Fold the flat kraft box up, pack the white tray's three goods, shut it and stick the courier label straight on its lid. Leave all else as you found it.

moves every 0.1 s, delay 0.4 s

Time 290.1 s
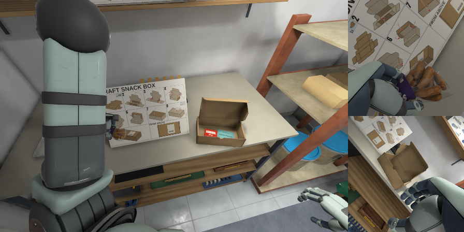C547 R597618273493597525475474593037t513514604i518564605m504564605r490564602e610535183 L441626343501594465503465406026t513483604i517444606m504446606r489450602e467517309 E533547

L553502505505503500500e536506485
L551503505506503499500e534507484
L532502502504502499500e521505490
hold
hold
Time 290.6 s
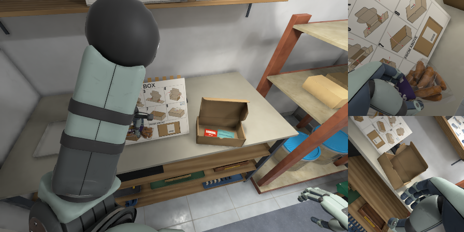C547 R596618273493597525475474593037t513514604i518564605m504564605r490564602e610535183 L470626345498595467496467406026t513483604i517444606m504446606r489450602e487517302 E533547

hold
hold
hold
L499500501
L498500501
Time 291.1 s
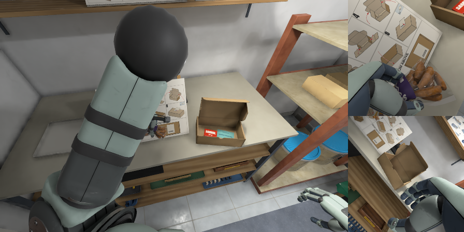C547 R596618273493597525475474593037t513514604i518564605m504564605r490564602e610535183 L481628346498596472493472404026t513483604i517444606m504446606r489450602e496519298 E533547

hold
hold
hold
L502500500501500500500
L521502502504501500500e503499495
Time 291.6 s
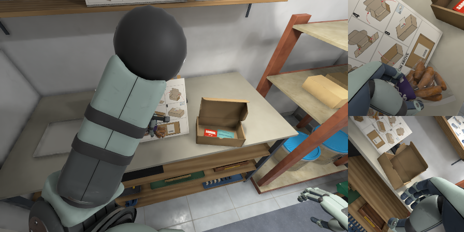C547 R596618273493597525475474593037t513514604i518564605m504564605r490564602e610535183 L481628347498596472493472404026t513483604i517444606m504446606r489450602e495519298 E533547

L541505504506502500500e505499492
L551506507509502499500e507501494
L553508508511502499500e510505498
L552511509512501499500e512510503
L551513508512500499500e514516507
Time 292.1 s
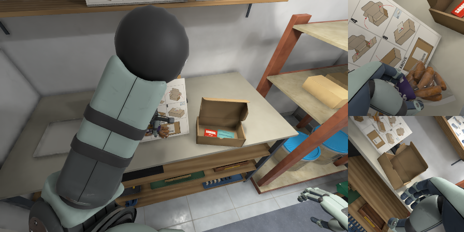C547 R597618273493597525475474593037t513514604i518564605m504564605r490564602e610535183 L487629347498597475492475403026t513483604i517444606m504446606r489450602e496519297 E533547

L552512505510500499500e513517509
L553509502507501499500e511518511
L553505499504501499500e509517512
L553503496e508518512
L553501495501500500500e510521511
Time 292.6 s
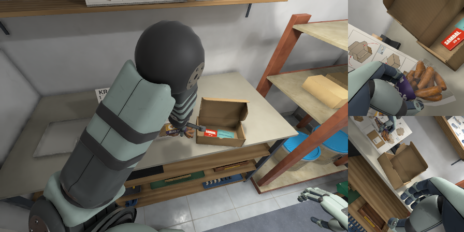C547 R596618273493597525475474593037t513514604i518564605m504564605r490564602e610535183 L515634352499600494490494401025t513483604i517444606m504446606r489450602e501522297 E533547

L553501494501500500500e515524507
L554500494e519526503
L552501495e521530501
L546503505e520534502
L537505517e517538505
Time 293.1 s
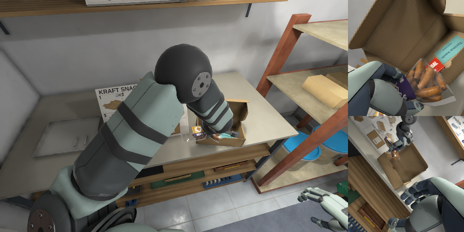C547 R596618273493597525475474593037t513514604i518564605m504564605r490564602e609534183 L545637351500600499489499401025t513483604i517444606m504446606r489450602e506531302 E533547

L523506529e512537508
L510509535
L503517531
L501525523
L500529514
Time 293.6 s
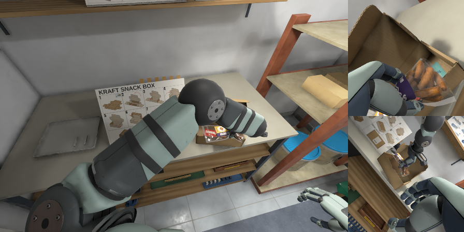C547 R596618273493597525475474593037t513514604i518564605m504564605r490564602e609534183 L569639355499600500490499401025t513483604i517444606m504446606r489450602e516547304 E533547

L500529509
L499525504
L499522502
L499519502
L499518501500500499500
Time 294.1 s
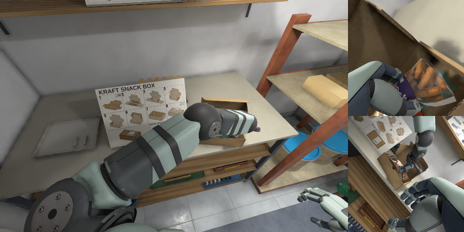C547 R596618272493597525475474593037t513514604i518564605m504564605r490564602e609534183 L571651368499600500490500401025t513483604i517444606m504446606r489450602e519566307 E533547

L498511501
hold
hold
L498498499
hold
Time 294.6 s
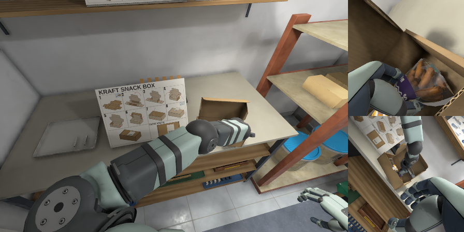C547 R596618272493597525475474593037t513514604i518564605m504564605r490564602e609534183 L571663369500600500490500401025t513483604i517444606m504446606r489450602e520580306 E533547

hold
L498501499t499498500i500501500m500499500r500499500
L498502499t499507502i500490502m500488502r499487502
Lt499519501i500478501m500479502r500471501
Lt500523499i500472498m500474500r500467500
Lt500519498i500478497m500476498r501476498
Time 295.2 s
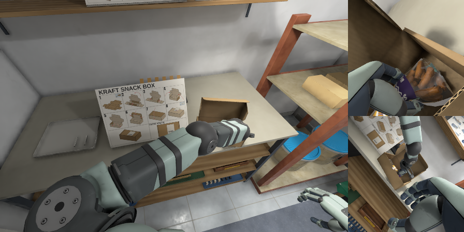C547 R596618272493597525475474593037t513514604i518564605m504564605r490564602e609534183 L571663369500600500490500401025t513483604i517444606m504446606r489450602e520581306 E533547

Lt500510498i500488498r501487498
Lt500504499
hold
hold
hold
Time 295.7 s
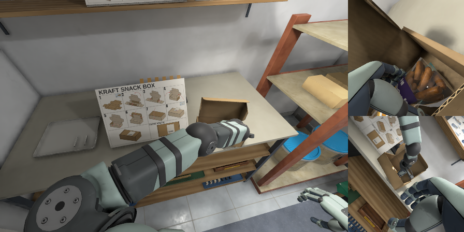C547 R596618272493597525475474593037t513514604i518564605m504564605r490564602e609535183 L571664369500600500490500401078t512506604i517414605m503417606r489416603e520582306 E533547

hold
L498497499
L497488499
L497477499
L497471498
L498470496
L497467493
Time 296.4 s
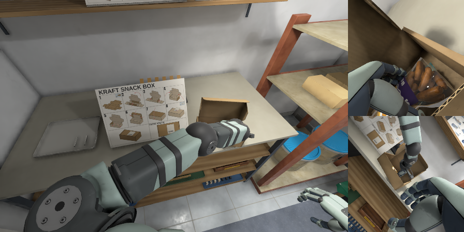C547 R596618272493597525475474593037t513514604i518564605m504564605r490564602e609534183 L571664369500600500490500401080t512509604i517413605m503413605r490413603e520582306 E533547

L496466488
L495470477
L495475467
L494482460
L494488459
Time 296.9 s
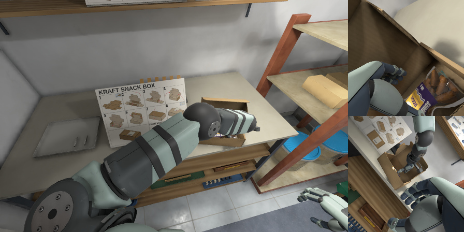C547 R596618272493597525475474593037t513514604i518564605m504564605r490564602e609534183 L571648367500600500490500401080t512509604i517413605m503413605r490413603e518566307 E533547

L496494473
hold
hold
hold
L489480506505501492500t500496501i500503501m500501500r500501500
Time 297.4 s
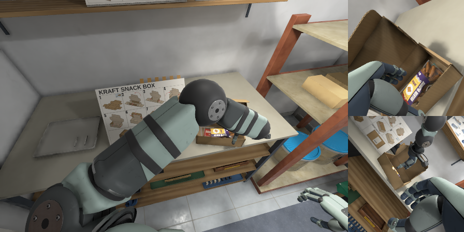C547 R596618273493597525475474593037t513514604i518564605m504564605r490564602e609535183 L569638351500600500489500401080t512509604i517413605m503413605r490413603e516547303 E533547

L481460511510503484500t500493501i500507501m500505500r500504500
L477451512512504480500t500490501i500510501m500508500r500507500
L476453512512504479500t500490500i500510500m500511500r500510500
L478454513511504479500t500497499i500502499m500505500r500509500
L480456515511503481500t500498499i500502499m500505500r500504500
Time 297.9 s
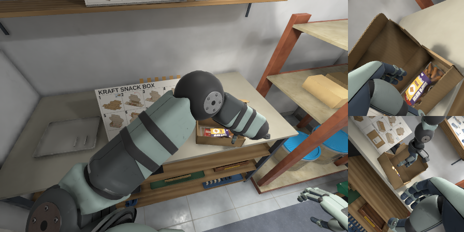C547 R596618272493597525475474593037t513514604i518564605m504564605r490564602e609534183 L568635350504600502489503401080t512508604i517413605m503413605r490413603e513543303 E533547

L484461523510503483500t500499500m500501500r500503500
L488469533508503486500t500495500i500503500m500503500
L494482543504502492500t500498500i500501500
L500493549
L504498552500500499500t500501500
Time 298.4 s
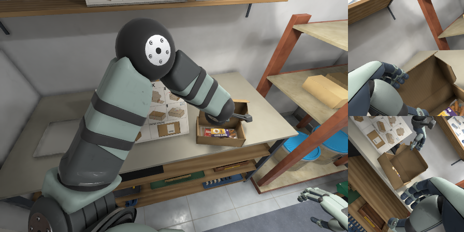C547 R596618273493597525475474593037t513514604i518564605m504564605r490564602e610535183 L558608359543587523489531406061t513498604i517424605m503423605r490424603e492524308 E533547

L504501549
L501509532499500500500
L499517513498500500500
L498519495496500500500
L497518484494500500500
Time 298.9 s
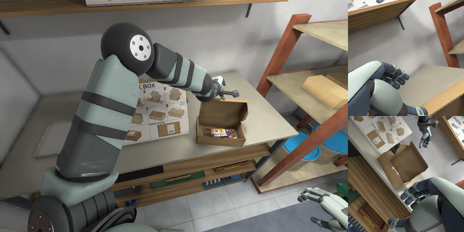C547 R596618272493597525475474593037t513514604i518564605m504564605r490564602e610535183 L558601384552581527491537408057t513495604i517426605m504426605r490426603e482528316 E533547

L497517478491500501500
L496517476489500501500
L496518477488500501500
L497520478487500501500
L497522480487500502500
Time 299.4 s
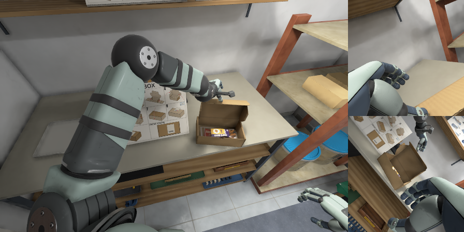C547 R596618272493597525475474593037t513514604i518564605m504564605r490564602e609535183 L557610385552583521490530405057t513495604i517426605m504426605r490426603e484534320 E533547

L497522481488500501500
L498522482492500501500t499501500
L499522483
L499522484501500500500
L500521486503500499500r499500500
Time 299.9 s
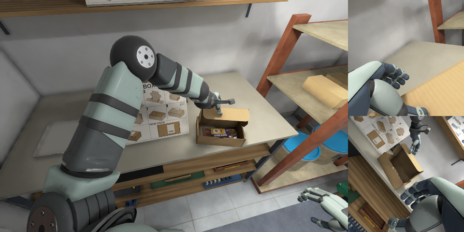C547 R596618272493597525475474593037t513514604i518564605m504564605r490564602e610535183 L556621373550587501490507401057t513495604i517426605m504426605r490426603e483535321 E533547

L500514491r499501500
L499505496501500500500t500499500
Lt500498500
hold
Lt500499500i500503500m500502500r499500500
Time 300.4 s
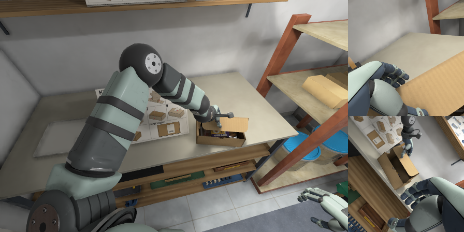C547 R596618273493597525475474593037t513514604i518564605m504564605r490564602e610535183 L556632365550587499490505401059t512497604i517426605m504426605r490424602e486539322 E533547

L499501500501500499500i500506500m500505500
L499502499503500499500i500509500m500508500
L498503498504500500500i500505500m500501500
L498502498504500500500i500505500m500499500r501500500
L498503498506500499500t500499500i500505500
L499504498509500499500t500497500i500501500m500501499
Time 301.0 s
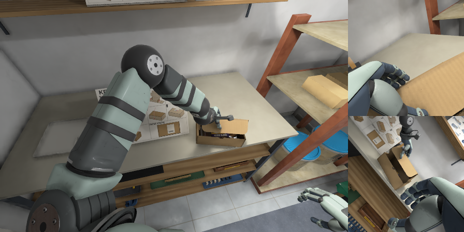C547 R596618273493597525475474593037t513514604i518564605m504564605r490564602e610535183 L556632365550587501490507401056t512497604i517429605m504428605r489424602e486539323 E533547

L499504498510500499500t500491501i500503500m500503500r500501500
L499504499510500499500
L499505499511500499500t500491500i500503500m500503500
L499505499511500498500i500504500m500503500r500501500
L499505499510500498500i500505499
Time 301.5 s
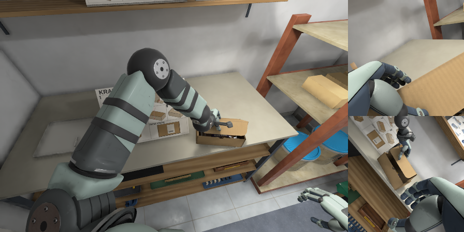C547 R596618272493597525475474593037t513514604i518564605m504564605r490564602e610535183 L556634364551586510490517402053t513497604i517435605m504428605r490424602e489541322 E533547

L499505499510500499500t500495499i500506499m500504499
L499507499511500499500i500506499r500501500
L499508498512500499500t500494500m500503500
L499510496513500498500t500494500m500502500
L499512495514500498500t500493500m500502500r500501500
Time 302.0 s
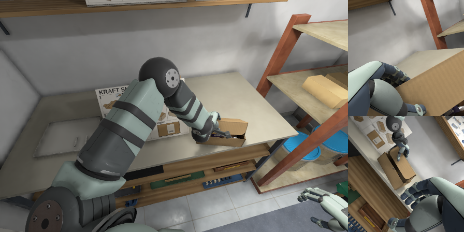C547 R596618273493597525475474593037t513514604i518564605m504564605r490564602e610535183 L556636364553581527491537408043t513490605i518438605m504432605r490425602e495545322 E533547

L498513495514500498500i499505500m500502500
L498512495513500499500m500503500
L499508496508499499500r500501500
L499503499t500494499i500505499m500503500
Lt500493499i500505499
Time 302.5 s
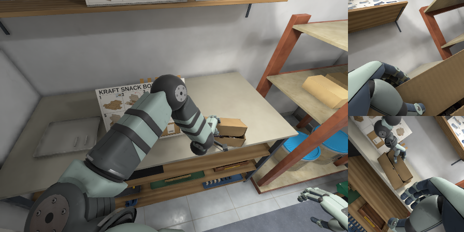C547 R596618273493597525475474593037t513514604i518564605m504564605r490564602e610535183 L556641363555571545491558419038t513488605i518440605m504435605r490426602e499557323 E533547

Li500505499r500501500
hold
hold
L499501496499500500500t500497500i500503500
L500502492498500500500t500499500i500501500m500499500
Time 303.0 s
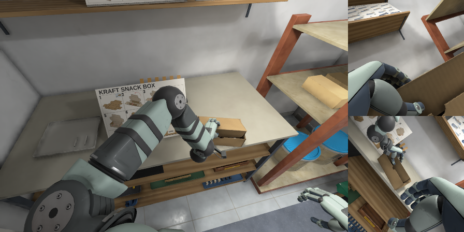C547 R596618273493597525475474593037t513514604i518564605m504564605r490564602e609535183 L556643362555566552492565425033t513486604i518442605m504438605r490427602e499566325 E533547

L501503490497500500500t500501500i500499500r500499500
L500503490496500501500t500501500m500499500r500498500
L500503490494501501500t500501500i500499500m500499500
L500504491491501501500t500501500r500498500
L499505493489500501500t500505500i500497500m500497500r500495500
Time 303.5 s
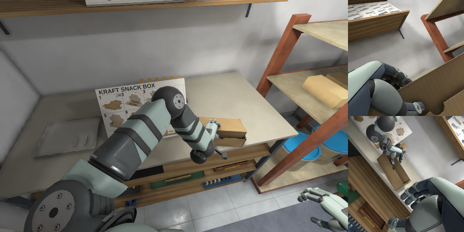C547 R596618272493597525475474593037t513514604i518564605m504564605r490564602e609535183 L556644360555567551493564424035t513486604i518441605m504437605r490428602e499567325 E533547

L499505494487500501500t500511500i500488500m500493500r500492500
L498508495487500501500t500515500i500486499m500492499
L498511495487500502500t499517500i500491500r500497500
L499515495488500502500t499519500m499497500
L499518497490500502500t498521499m498500500r500501500
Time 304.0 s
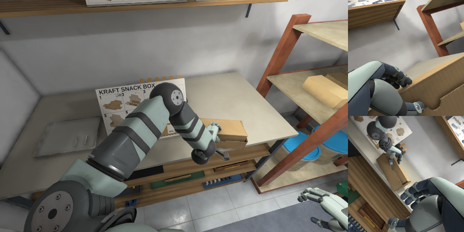C547 R596618273493597525475474593037t513514604i518564605m504564605r490564602e610535183 L557646356554573542491554416037t513486604i518439605m504432606r490425602e498564326 E533547

L500517498493500501500t498523498i500501500m499501500r499503500
L500513499t496523497m500503500
L500505498t495512499i500499500m500500501
L500499497t496499500i500502500m500501500r498505501
L499493497t497491499i500505500m500502500r499507501
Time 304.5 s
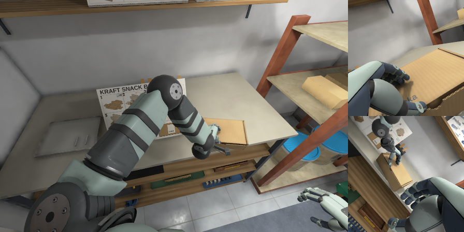C546 R597618273493597525475474593037t513514604i518564605m504564605r490564602e611535184 L557648355553581526491536407052t517489605i518427606m503424605r491418602e498558326 E533547

L499485497t498487499i500508500m500504500
L498474498t498506500i500498500m500501500
L498467499t499510500i500496500
L498463500t499511500
L499465500
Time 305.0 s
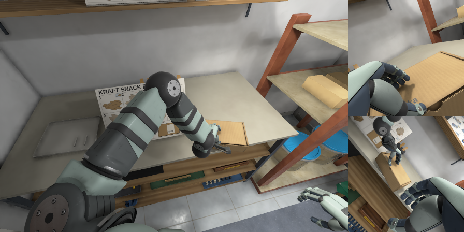C547 R596618272493597525475474593037t513514604i518564605m504564605r490564602e609535183 L556646354552582524491534406046t514487604i518430605m503426605r490425602e495556325 E533547

L499477500
hold
hold
hold
L499500499e495507505
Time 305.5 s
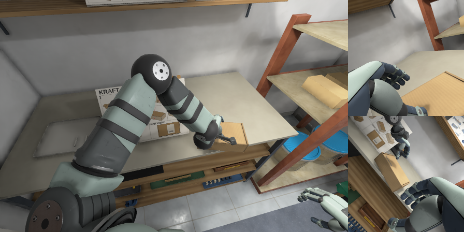C547 R596618272493597525475474593037t513514604i518564605m504564605r490564602e610535183 L557630354553581524491534406054t512494604i518428605m503427605r490427602e490545324 E533547

Le483518515
L499499499e475526520
Le474529519
Le475533517
Le477533514
